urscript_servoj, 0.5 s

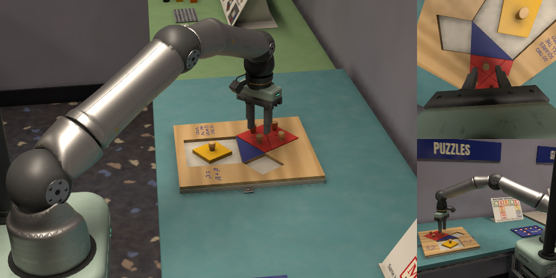R joints -41 63 14 52 -14 66 8, 517 509 61, 0 0 -100, -71 70 0, 40. Torso joints 519. Base. Camera 264 -1077 913, 7 87 -48, 99 -9 -3
servoj([-0.7120, 1.1023, 0.2500, 0.9070, -0.2425, 1.1566, 0.1350])
rq_move(161)
set_torso([0.519])
set_base([0.000, 0.000, 0.0000])

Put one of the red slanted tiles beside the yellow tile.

servoj([-0.7121, 1.1194, 0.2463, 0.9077, -0.2456, 1.1357, 0.1347])
